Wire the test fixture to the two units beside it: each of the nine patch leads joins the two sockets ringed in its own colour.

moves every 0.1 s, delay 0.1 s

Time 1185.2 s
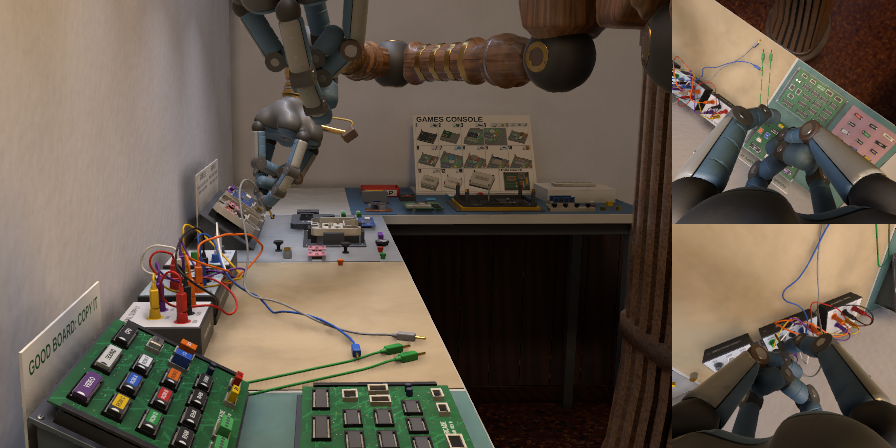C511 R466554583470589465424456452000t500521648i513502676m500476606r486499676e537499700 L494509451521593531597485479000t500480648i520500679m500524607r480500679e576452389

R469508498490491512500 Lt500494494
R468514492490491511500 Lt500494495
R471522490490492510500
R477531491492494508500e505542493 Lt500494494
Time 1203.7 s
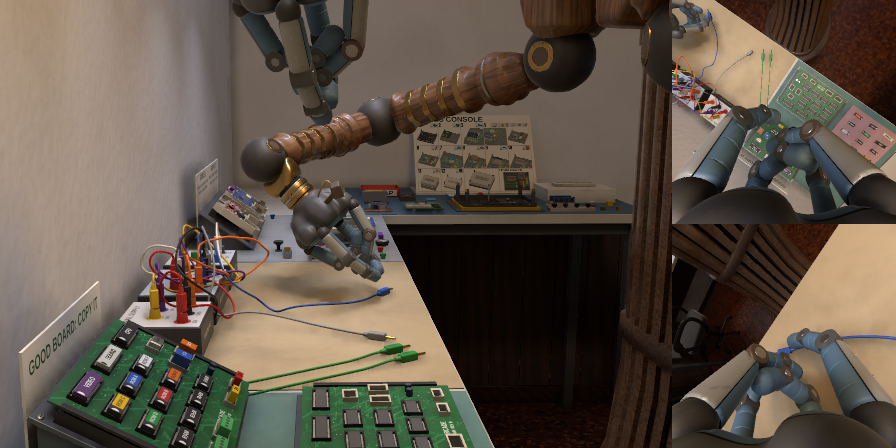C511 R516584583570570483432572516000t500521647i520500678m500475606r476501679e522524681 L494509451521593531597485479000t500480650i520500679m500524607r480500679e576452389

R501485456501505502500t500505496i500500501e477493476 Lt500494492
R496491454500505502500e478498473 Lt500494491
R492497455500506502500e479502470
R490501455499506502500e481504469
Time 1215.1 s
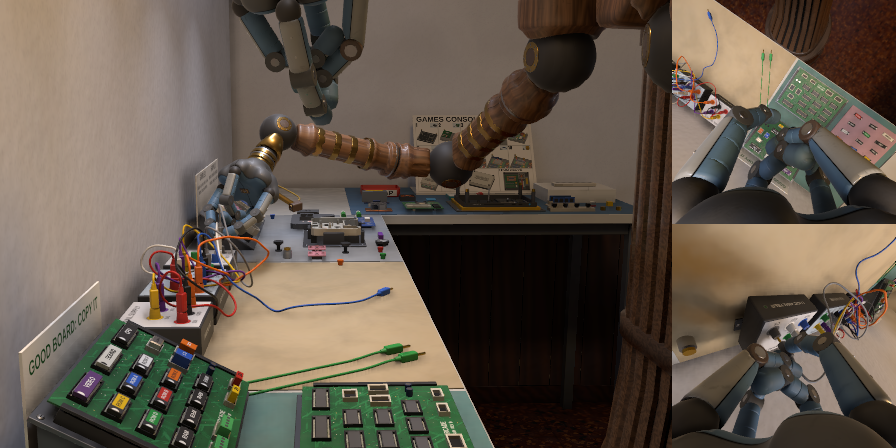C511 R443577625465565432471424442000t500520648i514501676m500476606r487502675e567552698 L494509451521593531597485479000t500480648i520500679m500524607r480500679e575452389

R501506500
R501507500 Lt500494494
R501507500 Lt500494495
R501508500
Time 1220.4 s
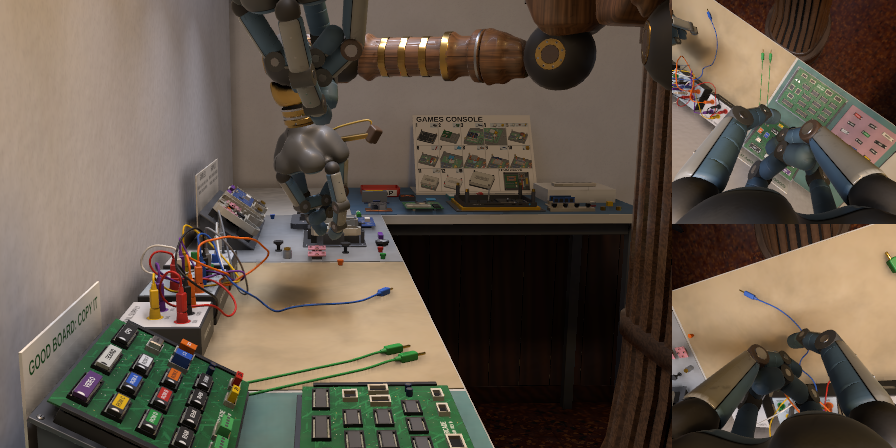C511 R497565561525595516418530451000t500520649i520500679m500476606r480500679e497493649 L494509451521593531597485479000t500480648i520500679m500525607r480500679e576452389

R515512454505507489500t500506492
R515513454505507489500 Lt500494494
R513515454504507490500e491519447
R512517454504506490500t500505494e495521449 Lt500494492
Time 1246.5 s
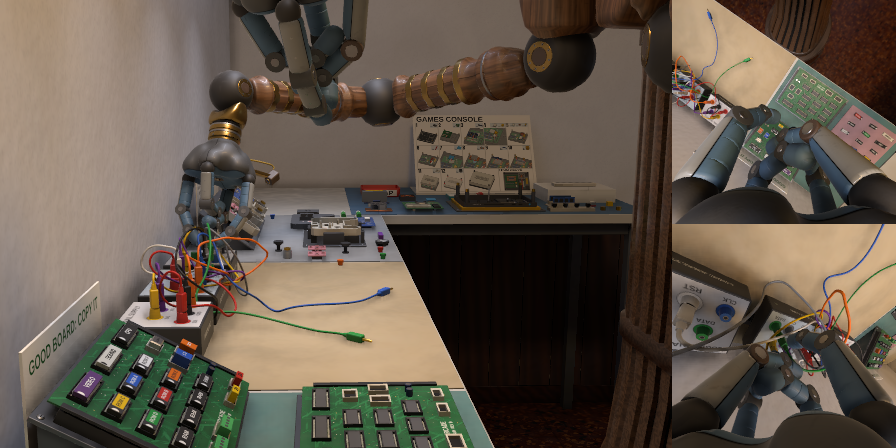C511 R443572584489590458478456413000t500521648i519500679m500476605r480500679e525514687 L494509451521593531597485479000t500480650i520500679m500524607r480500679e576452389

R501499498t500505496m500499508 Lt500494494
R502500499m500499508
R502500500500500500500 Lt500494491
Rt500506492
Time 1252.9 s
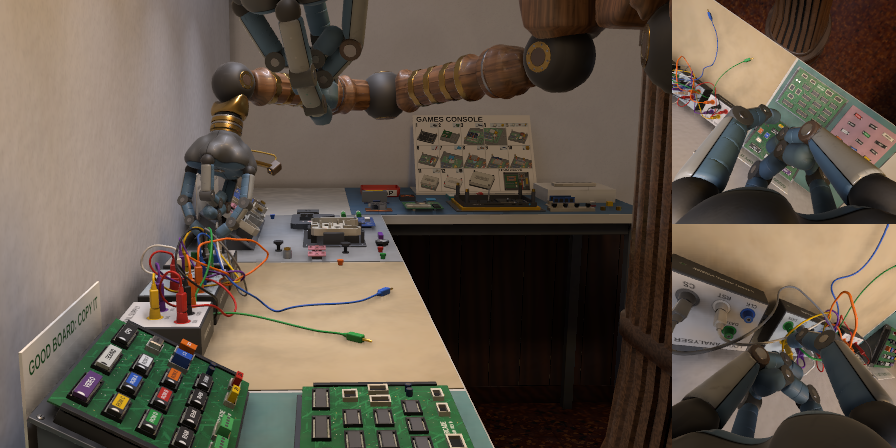C511 R442566594487590459472457414000t500521646i520500679m500477605r480500679e530511692 L494509451521593531597485479000t500480650i520500679m500524607r480500679e576452389

R500472504497516501500t500504495e506485508
R498478497497517501500t500504495
R495484491498517501500
R492488487498517502500t500504495 Lt500494494
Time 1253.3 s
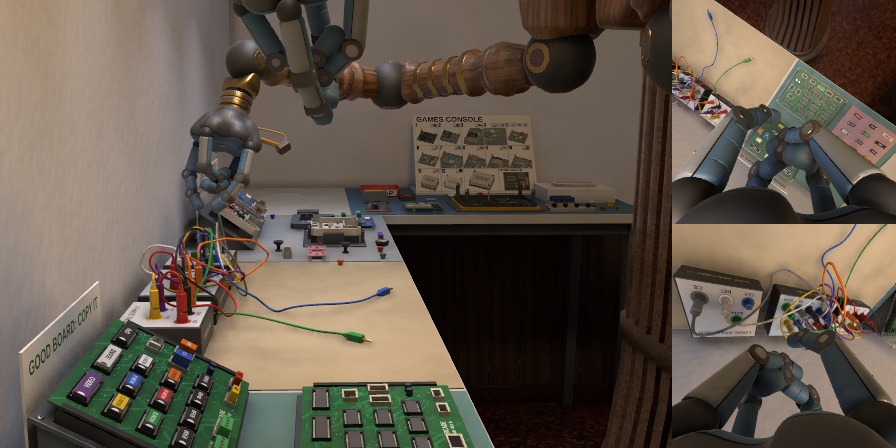C511 R440556594475588461452453426000t500521646i520500679m500476605r480500679e531505695 L494509451521593531597485479000t500480648i520500679m500524607r480500679e576452389

R490491484498517502500 Lt500494495
R490493482498517502500
R489495481498517502500t500505494e484494486 Lt500494494
R489497481498517502500e482494483
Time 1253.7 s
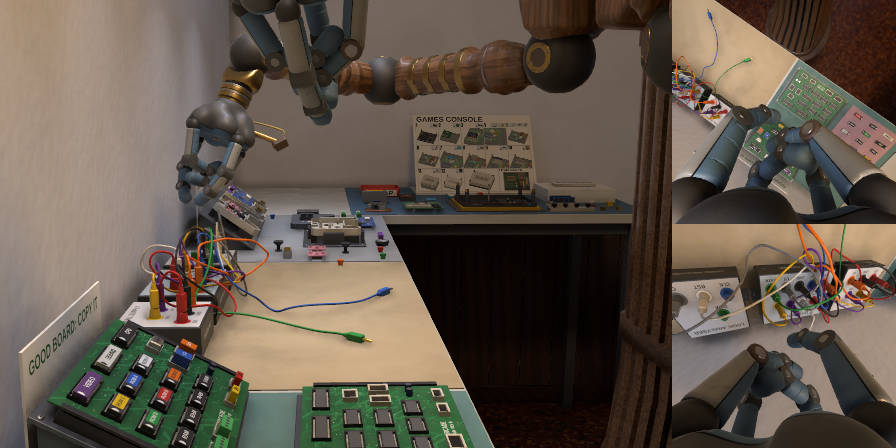C511 R435553586463587466436450442000t500521647i520500679m500476604r480500679e526503691 L494509451521593531597485479000t500480650i520500679m500524607r480500679e576452389

R489498480499517502500e481495482 Lt500494491
R488500480499517502500
R487501480499517502500t500504495
R487502479499518502500t500503496m500499502 Lt500494493
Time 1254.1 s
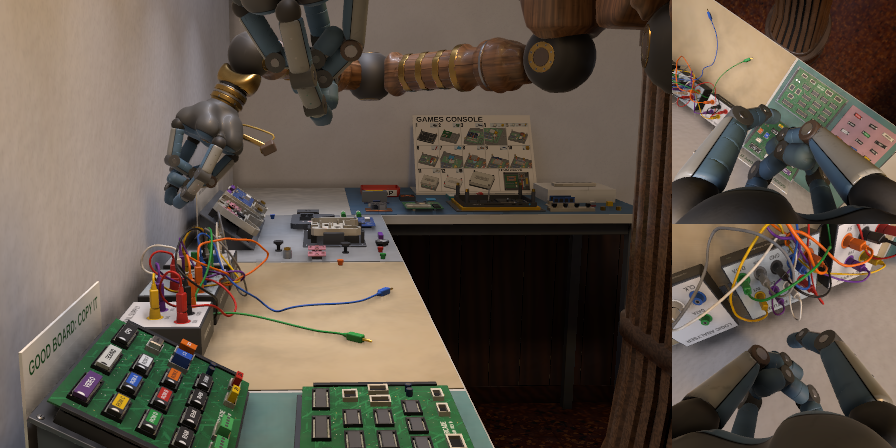C511 R428553577453585476424448461000t500521646i520500679m500477605r480500679e517501682 L494509451521593531597485479000t500480648i520500679m500524607r480500679e576452389

R488506479500518502500
R488509479500517502500e477503468 Lt500494494
R488515481500514501500t500504495e480504470 Lt500494495
R489519484500512501500
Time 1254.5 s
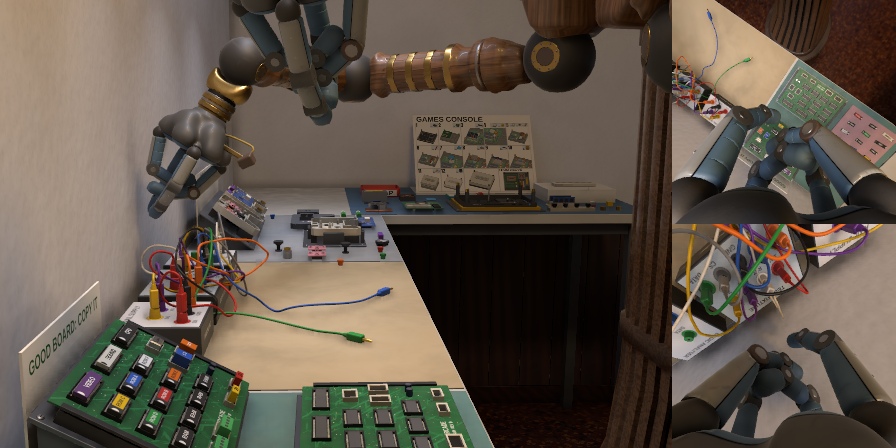C511 R422558568448584488418446482000t500521646i520500679m500476604r480500679e508502669 L494509451521593531597485479000t500480650i520500679m500524607r480500679e576452389

R492519490500508501500t500504494 Lt500494494
R495517495500503501500
R498511499500501501500t500505494 Lt500494491
R501504501t500505494
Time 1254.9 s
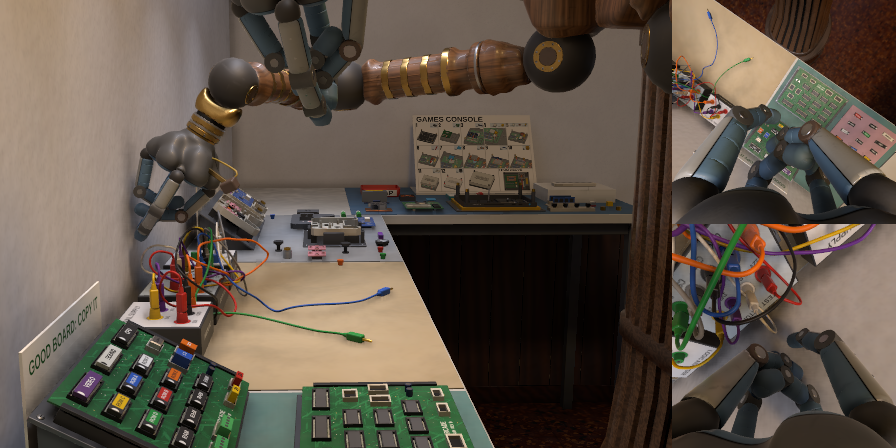C511 R419565565446584493417446488000t500521646i520500679m500476604r480500679e505507663 L494509451521593531597485479000t500480650i520500679m500524607r480500679e576452389

Rt500505494
R501500501
Rt500504495
Lt500494494
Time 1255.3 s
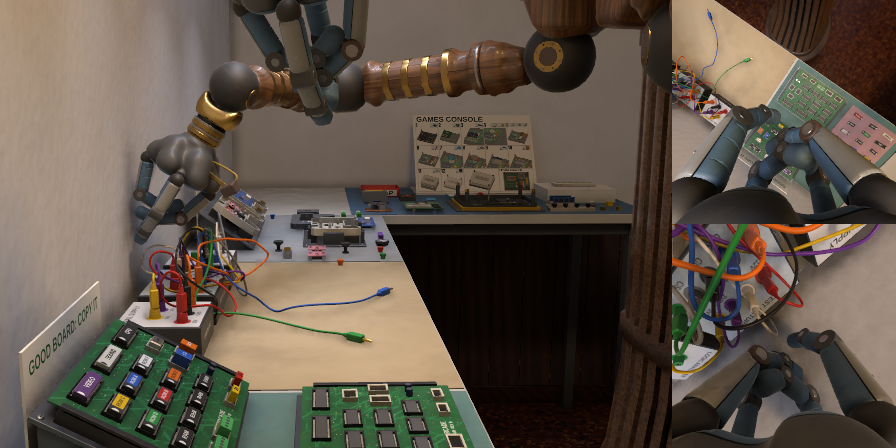C511 R419566565446584493417445488000t500522646i520500679m500477604r480500679e505507663 L494509451521593531597485479000t500480648i520500679m500524607r480500679e576452389

R501500501 Lt500494495
R501505501
R500512501 Lt500494494
R500515500e500507498
R500515500 Lt500494491
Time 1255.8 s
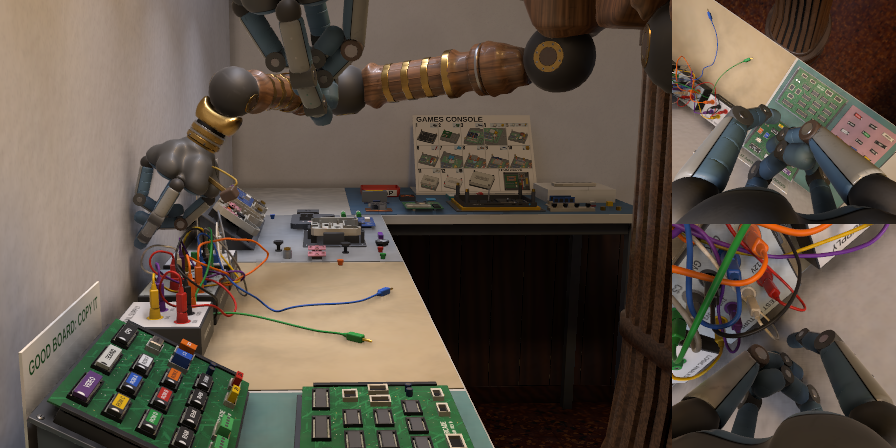C511 R419570565446584493417446488000t500521646i520500679m500477604r480500679e505510663 L494509451521593531597485479000t500480650i520500679m500524607r480500679e576452389

R500514501
R500513501t500505494
R501508501 Lt500494493
Rt500505494
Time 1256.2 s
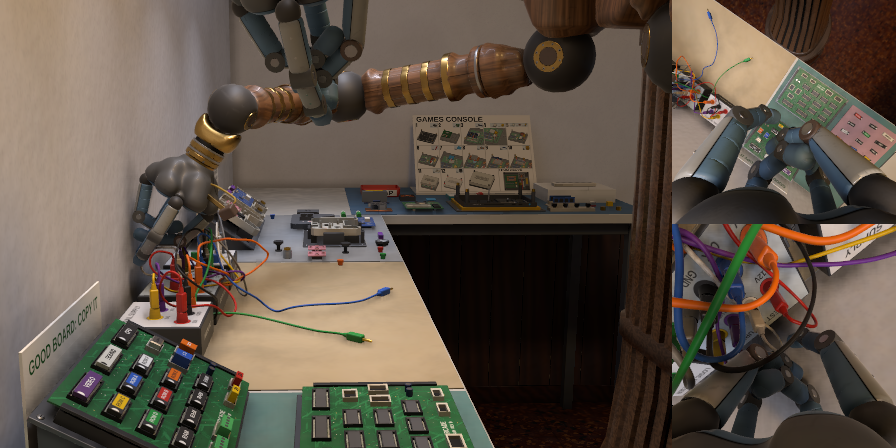C511 R418576565446584493417446488000t500521647i520500679m500476604r480500679e505513662 L494509451521593531597485479000t500480648i520500679m500524607r480500679e576452389

Lt500494494
Rt500503495 Lt500494495
Rt500503496
Lt500494494
Rt500504495
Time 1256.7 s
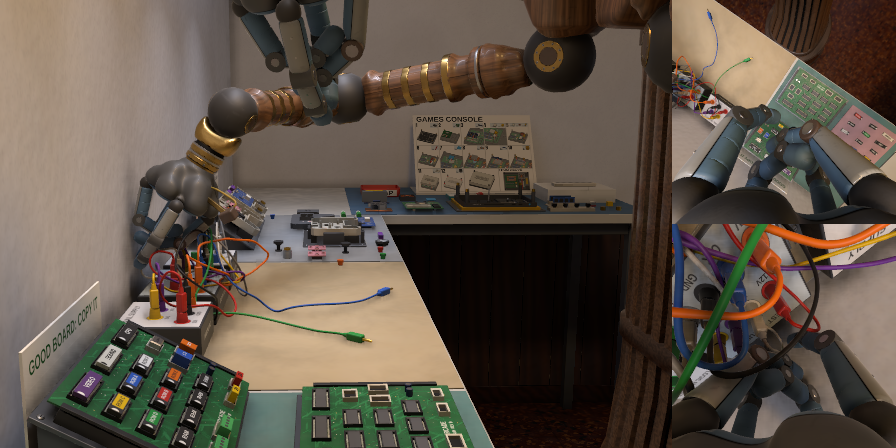C511 R418576565446584493417446488000t500521646i520500679m500477604r480500679e505513662 L494509451521593531597485479000t500480651i520500679m500524607r480500679e576452389

R502500501500500499500 Lt500494491
R503500501500500497500
R504500501500500497500
R504499501500500497500 Lt500494493
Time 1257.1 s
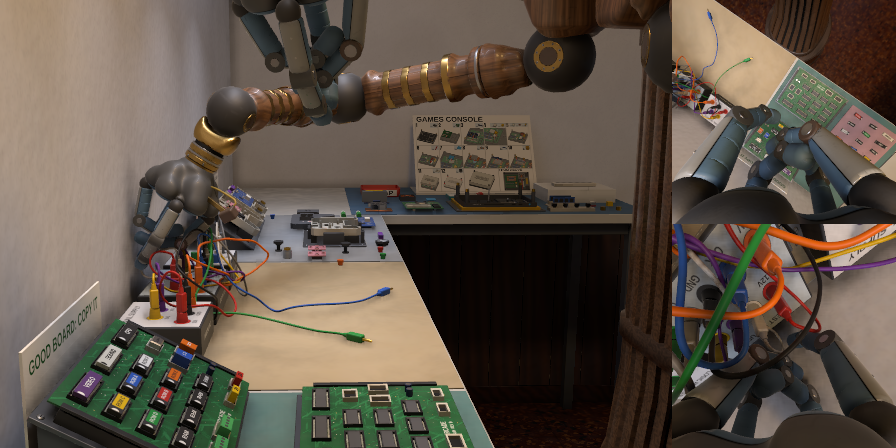C511 R419576565449585493415448488000t500522646i520500679m500476604r480500679e505512662 L494509451521593531597485479000t500480648i520500679m500524607r480500679e576452389

Rt500504494
Rt500505494 Lt500494494
Lt500494495
hold
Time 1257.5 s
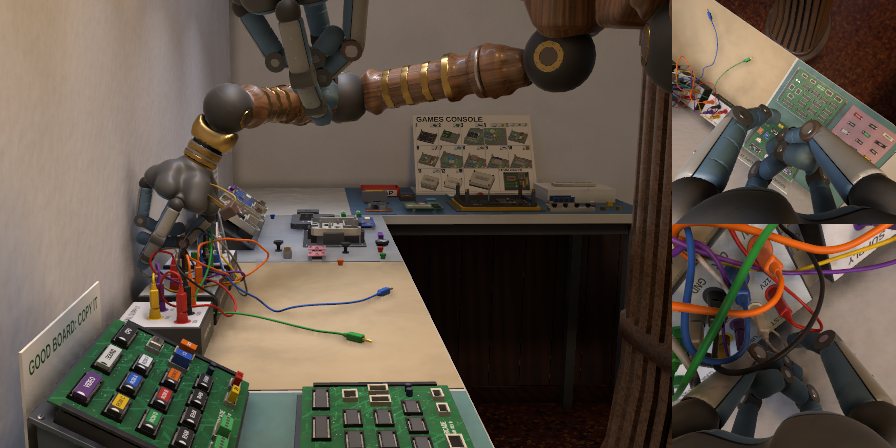C511 R419576565450587493414450488000t500521646i520500679m500476604r480500679e505512662 L494509451521593531597485479000t500480649i520500679m500524607r480500679e576452389

Rt500504495 Lt500494494
R501500501t500503496 Lt500494493
Lt500494491
hold
Rt500504495
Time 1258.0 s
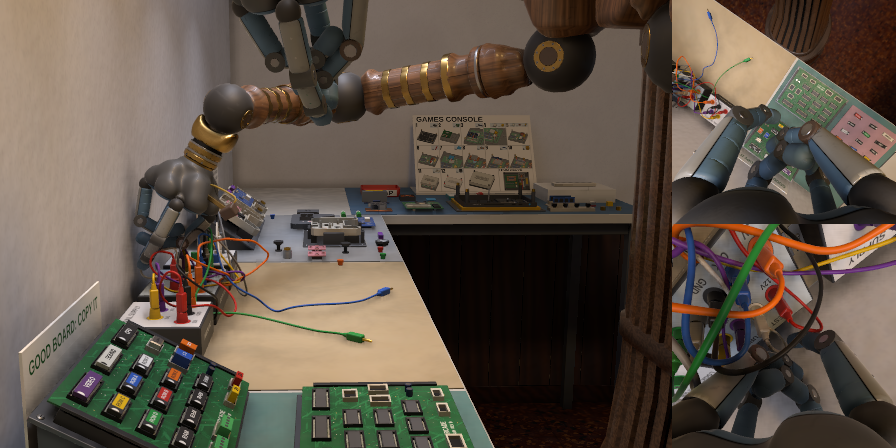C511 R420576565451587493414450488000t500521646i520500679m500477604r480500679e505512662 L494509451521593531597485479000t500480649i520500679m500524607r480500679e576452389

R501500502 Lt500494493
hold
Rt500504494 Lt500494494
Lt500494495
Rt500505494
Ri493500496r507500497 Lt500494494
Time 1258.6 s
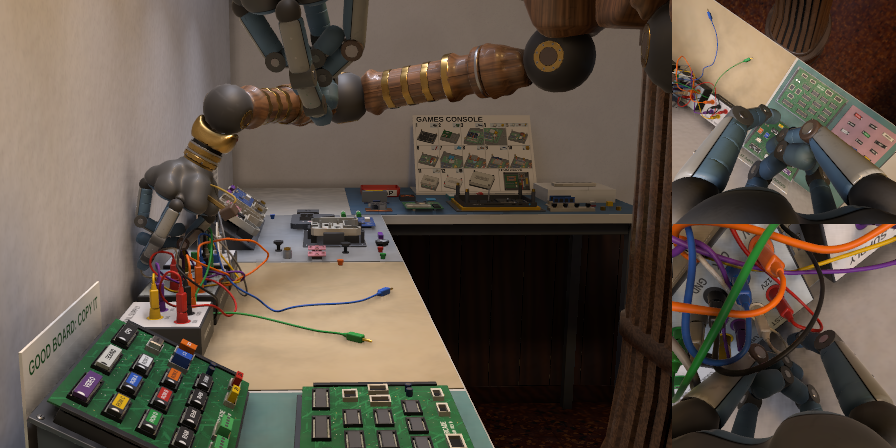C511 R419576565451587493414450488000t500521646i520500679m500476603r480500679e505512662 L494509451521593531597485479000t500480650i520500679m500524607r480500679e576452389

Rr507500496 Lt500494493
Rt500504495i493500496r507500496 Lt500494491
R501499501t500503496i493500496r507500496 Lt500494491
Ri493500496r507500496
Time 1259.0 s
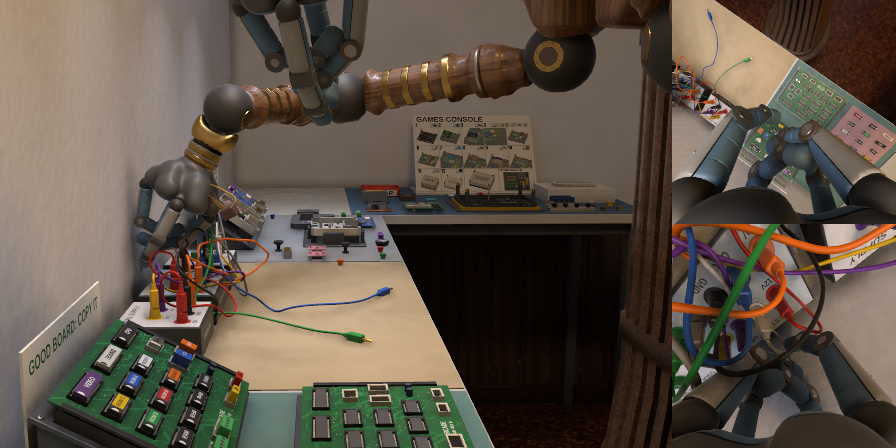C511 R420576565451587493414450488000t500522645i513500675m500477604r487500675e505512662 L494509451521593531597485479000t500480649i520500679m500524607r480500679e576452389

Ri493500496r507500496
Rt500504495i493500496r507500496
Ri493500496r507500496 Lt500494494
Lt500494495
Rt500504494
Rt500505494 Lt500494494
hold
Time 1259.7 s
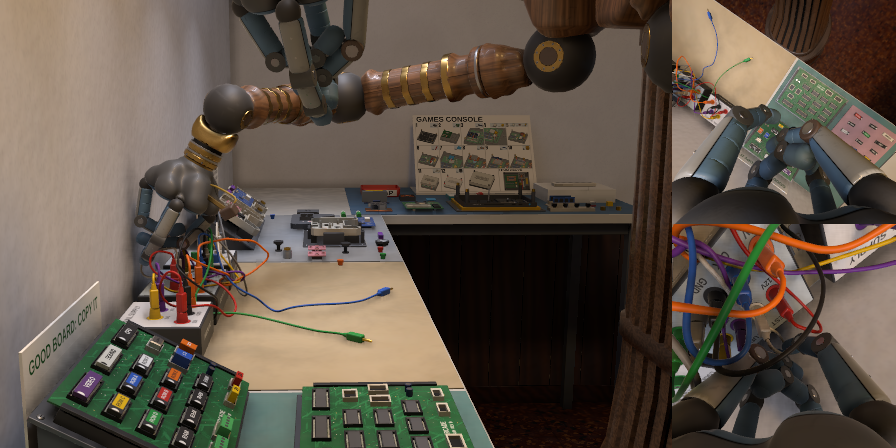C511 R420576565450587493414450488000t500521646i510500673m500476603r490500673e505512662 L494509451521593531597485479000t500480650i520500679m500524607r480500679e576452389

Lt500494491
R502498503500501500500t500503496
R504494506500504500500
R505492508500505500500e499494500 Lt500494493
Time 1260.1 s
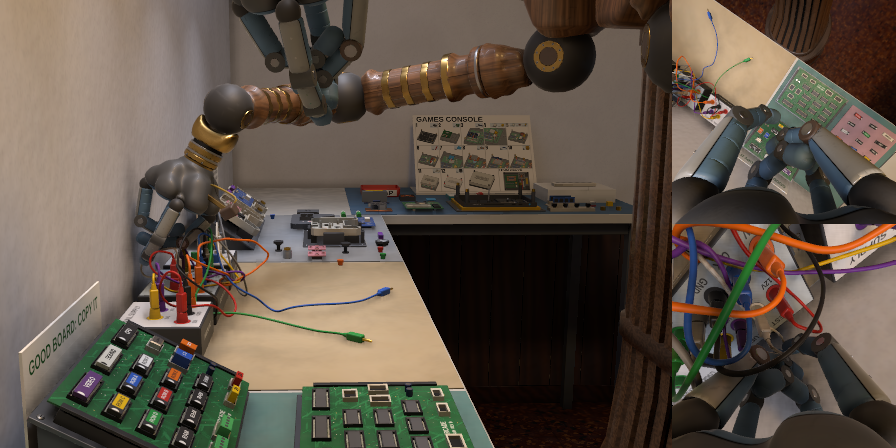C511 R420576565451587493414450488000t500522645i510500673m500477604r490501674e505512662 L494509451521593531597485479000t500480648i520500679m500524607r480500679e576452389

R505492508500506500500t500504495
R506492508500506500500 Lt500494494
R507492507500506500500 Lt500494495
R506492507500506500500
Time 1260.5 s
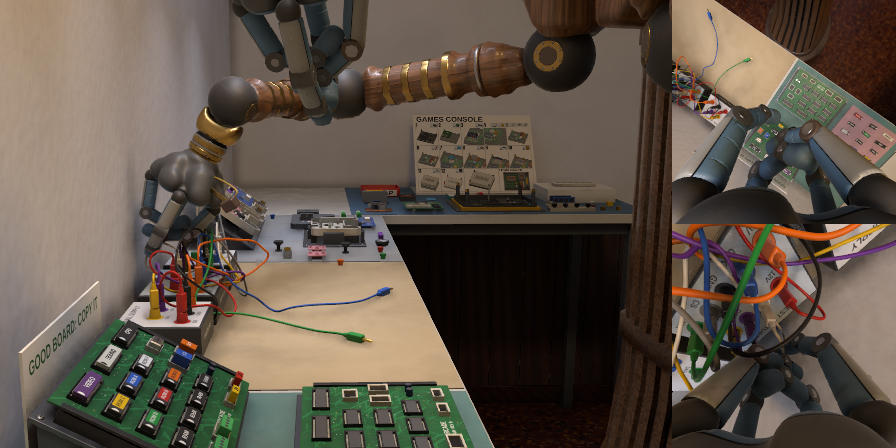C511 R422573569450587498413450497000t500522646i510500673m500476604r490501674e505510663 L494509451521593531597485479000t500480649i520500679m500524607r480500679e576452389

R506493507500506500500 Lt500494494
R506493506500505500500t500505494
R506493506500505500500 Lt500494491
R506493506501506500500t500504496
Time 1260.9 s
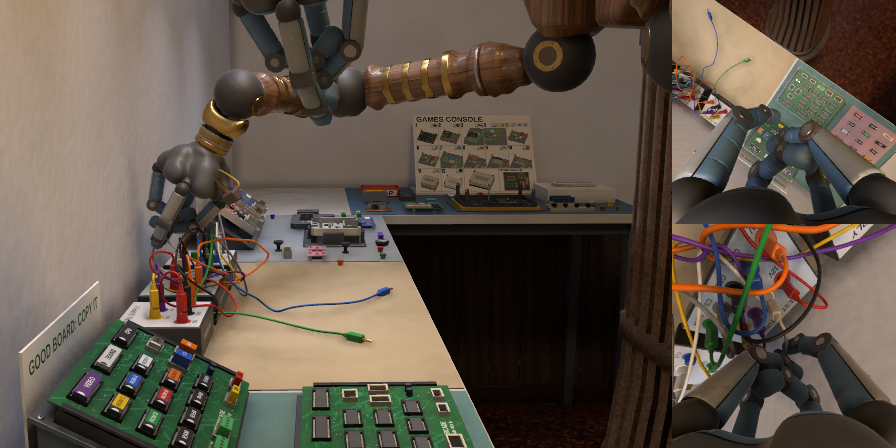C511 R424570571450587502413450504000t500522646i510500673m500477604r490500674e506509664 L494509451521593531597485479000t500480650i520500679m500524607r480500679e576452389

R506494505501506500500t500503496
R505495504500504500500 Lt500494493
hold
R502498502500501500500t500504495 Lt500494494
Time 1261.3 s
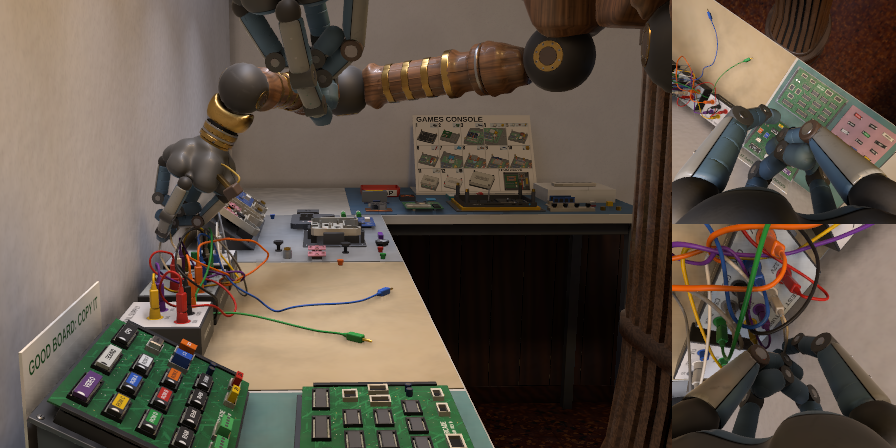C511 R426568573450587506414450510000t500521646i510500673m500477604r490500674e505509664 L494509451521593531597485479000t500480648i520500679m500524607r480500679e576452389

Lt500494495
Rt500504494
Lt500494494
Rt500505494 Lt500494493
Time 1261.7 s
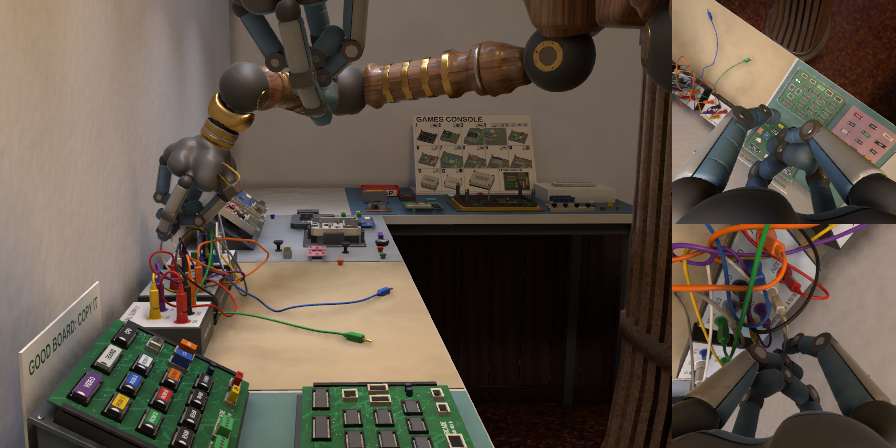C511 R426568573450587506414450511000t500521646i510500673m500476603r490500674e505509664 L494509451521593531597485479000t500480651i520500679m500524607r480500679e576452389

R501498502 Lt500494491
R502496502e499495500
R503495503t500503496
R503494503 Lt500494493
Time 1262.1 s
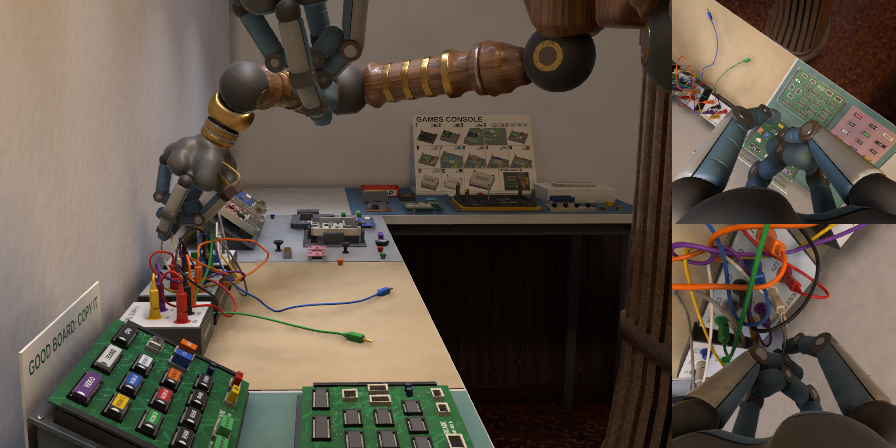C511 R427567573450587506414450511000t500522646i510499674m500477604r490500674e505507664 L494509451521593531597485479000t500480648i520500679m500524607r480500679e576452389

R502494503
R502495503t500504496 Lt500494494
Rt500504495 Lt500494495
R501497503i493502496
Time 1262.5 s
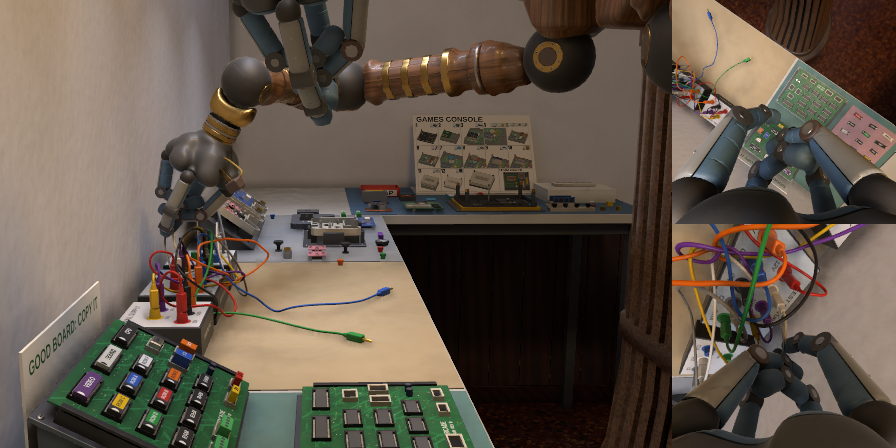C511 R427565574450587506414450510000t500521646i511498674m500476604r490499673e505506664 L494509451521593531597485479000t500480650i520500679m500524607r480500679e576452389

Rr507501496 Lt500494494
Rr507501496 Lt500494493
Rt500505494i493502496 Lt500494491
R501498503 Lt500494491
R501498505
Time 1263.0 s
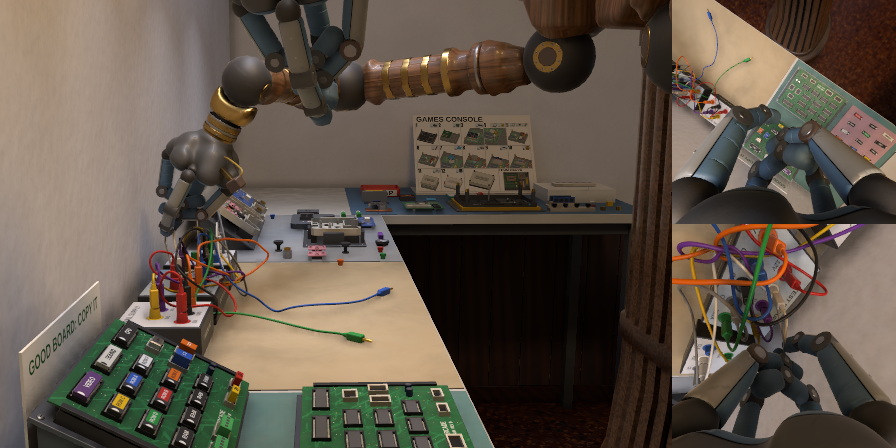C511 R427565574450587506414450511000t500522646i512498675m500477604r491499673e506506665 L494509451521593531597485479000t500480648i520500679m500524607r480500679e576452389

R501497506t500503496
R502497506t500503496i493502496r507501496
R502497506r507501496 Lt500494494
R502497506i493503496r507500496 Lt500494495
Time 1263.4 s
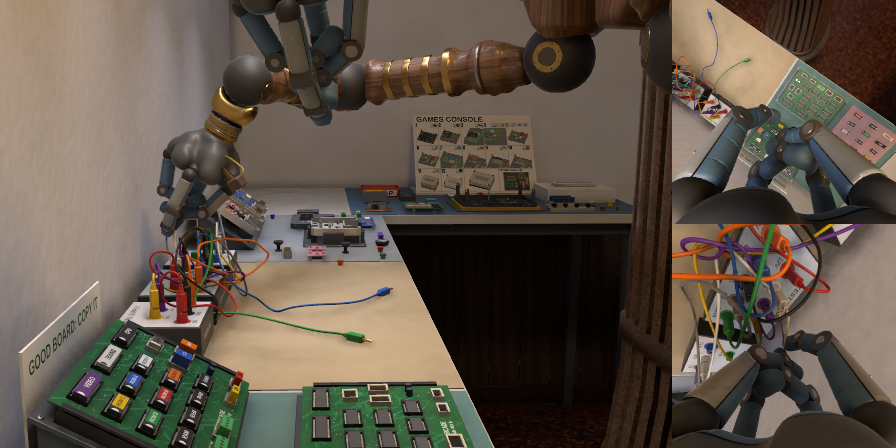C511 R428565575450587506414450510000t500521646i514497676m500477604r494500672e506506666 L494509451521593531597485479000t500480648i520500679m500525607r480500679e576452389

R501498505t500504495i493503496r507500495
R501498504i493503496r507500495 Lt500494494
Rt500504494r507500495
Ri493503496r507500495 Lt500494491
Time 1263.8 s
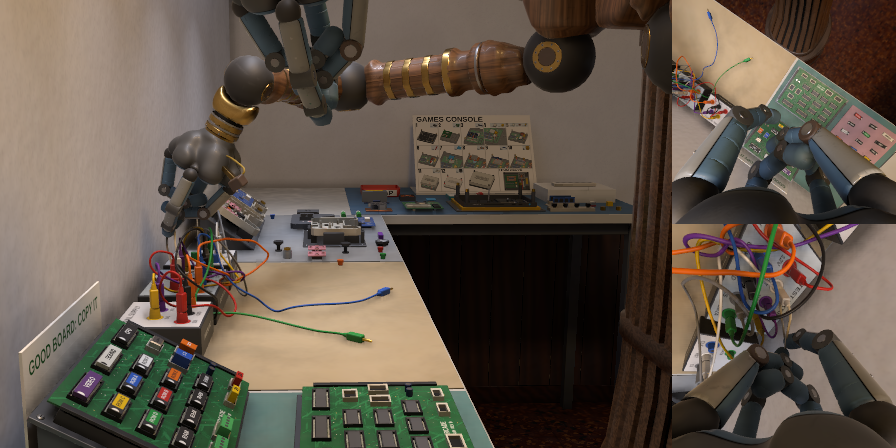C511 R428565576450587507414450511000t500521646i517497677m500476603r499500669e507507667 L494509451521593531597485479000t500480649i520500679m500524607r480500679e576452389

Rt500505493
Rt500505496i486503492m500499506r512500490
R501496502i486503492r512500490 Lt500494493
Rt500505493r512500490
Rt500504493 Lt500494494
Lt500494495
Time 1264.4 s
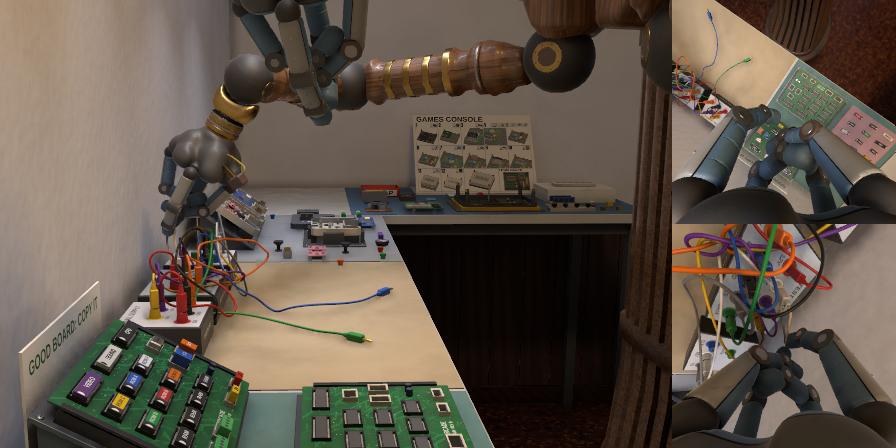C511 R428564576450587507414450510000t500521645i517497677m500476604r501500668e507506667 L494509451521593531597485479000t500480650i520500679m500524607r480500679e576452389

Rt500505493
Lt500494494
Rt500505494i493504499r501500501
Rt500505495m500499506 Lt500494491
Rt500505495r501500502
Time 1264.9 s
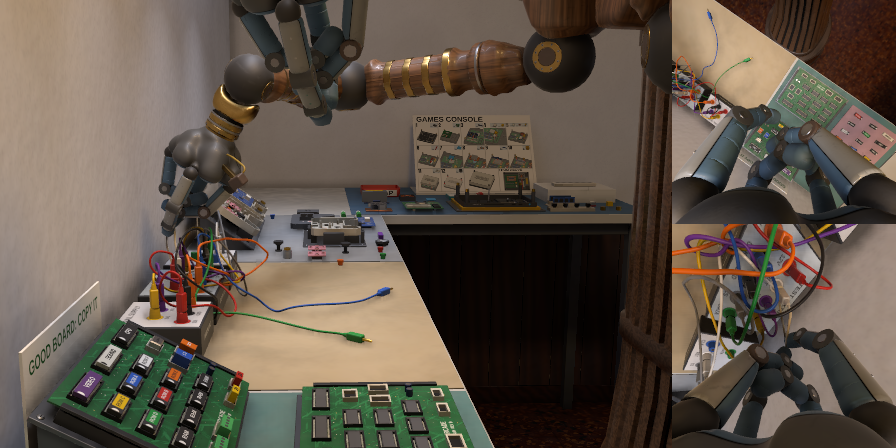C511 R428564576450587507414450510000t500521646i518497679m500476604r501501668e507506667 L494509451521593531597485479000t500480650i520500679m500524607r480500679e576452389

Rt500505496i490503497r500499502
R500498502i489503495 Lt500494493
Rt500505492i488503495
R501498502t500505493i487503494 Lt500494494
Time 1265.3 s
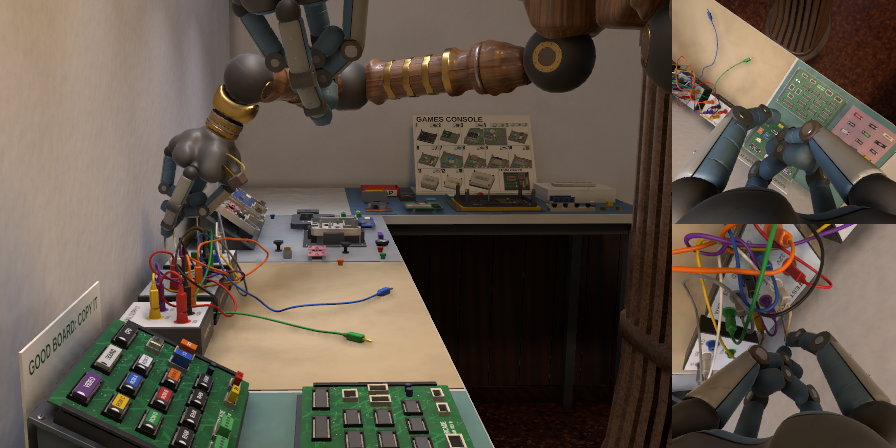C511 R428564576451587506414450510000t500521646i518496680m500476605r501500670e507506667 L494509451521593531597485479000t500480649i520500679m500524607r480500679e576452389

Rt500505493 Lt500494495
Rt500505493i487504493
Rt500505493i486504493 Lt500494494
Rt500505494 Lt500494493
Lt500494491
Rt500505495
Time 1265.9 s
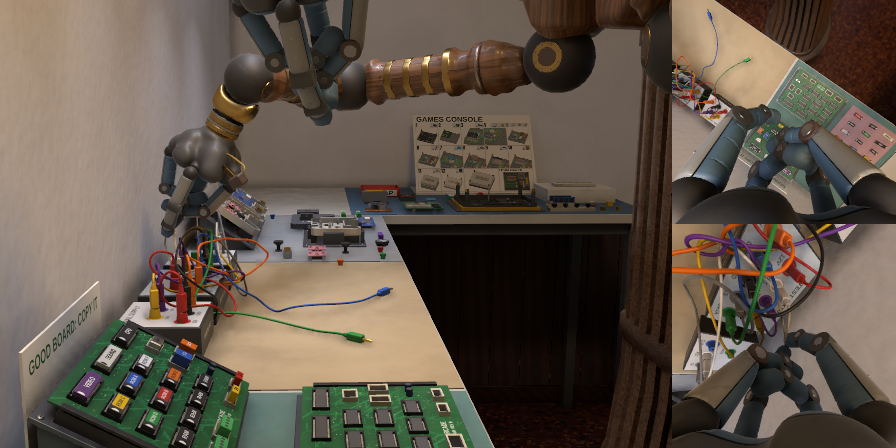C511 R428564576451587506414450510000t500521647i517496680m500475604r501500671e507506667 L494509451521593531597485479000t500480649i520500679m500524607r480500679e576452389

R501497502t500505495
R503495500 Lt500494493
R505494499t500505493
R505494499 Lt500494494
R505494499i486503493 Lt500494495
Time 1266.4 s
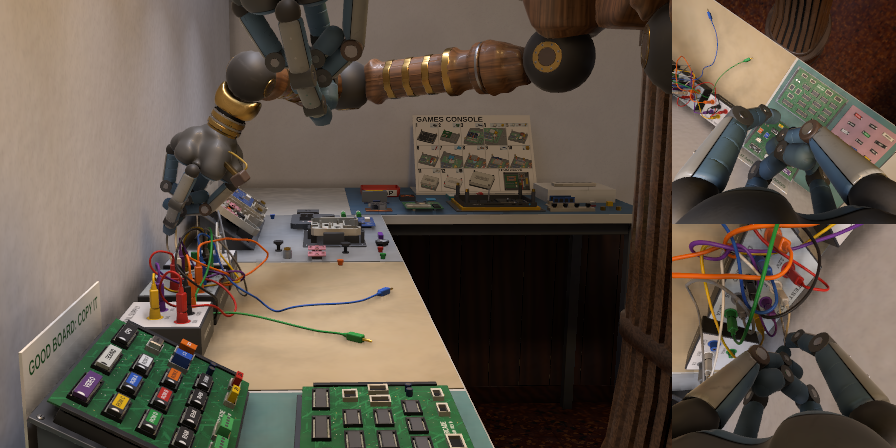C511 R429563575450587506414450511000t500521646i516497680m500476605r501500671e506506666 L494509451521593531597485479000t500480649i520500679m500524607r480500679e576452389

R505494499t500505492
R504495500t500505493i486503492 Lt500494494
R502496501t500505494 Lt500494493
Lt500494491
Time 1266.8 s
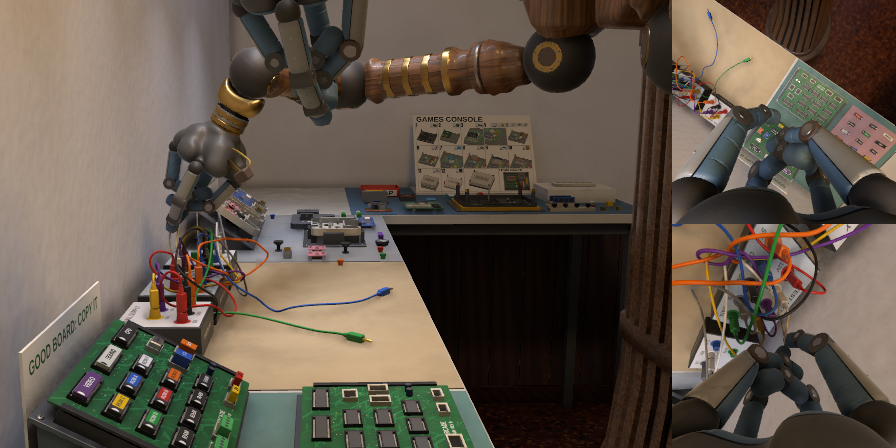C511 R431562574450587506414450511000t500521646i516497681m500476604r500500671e506505666 L494509451521593531597485479000t500480650i520500679m500524607r480500679e576452389

Rt500505495
Rt500505495
R501497503 Lt500494493
R501497505t500505492
R502497506t500505492 Lt500494494
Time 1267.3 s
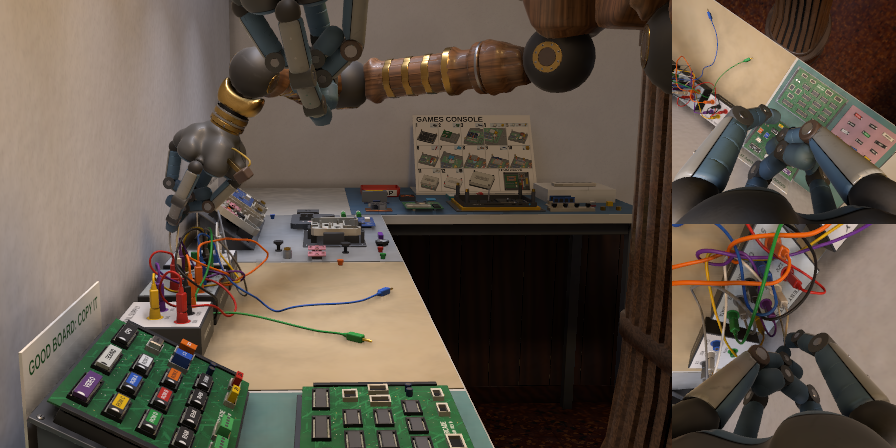C511 R430562574451587507414450511000t500521647i516496680m500476605r500500671e506505666 L494509451521593531597485479000t500480648i520500679m500524607r480500679e576452389

R502497507 Lt500494495
R502496507t500505493
R501496507i486504493e502497504 Lt500494494
R501496507t500505494 Lt500494493
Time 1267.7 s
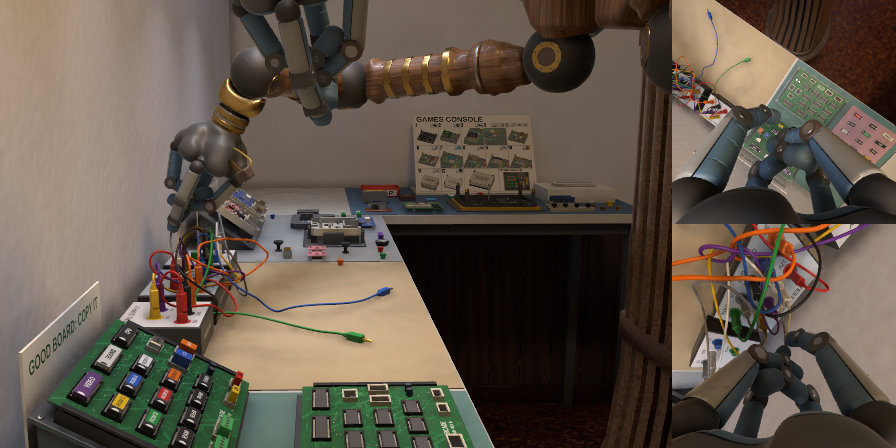C511 R431562575451587506414450510000t500521645i518496681m500476604r501500671e507505667 L494509451521593531597485479000t500480651i520500679m500524607r480500679e576452389

Rt500505495 Lt500494491
Rt500505495i486504493 Lt500494491
Rt500505496
Rt500505495
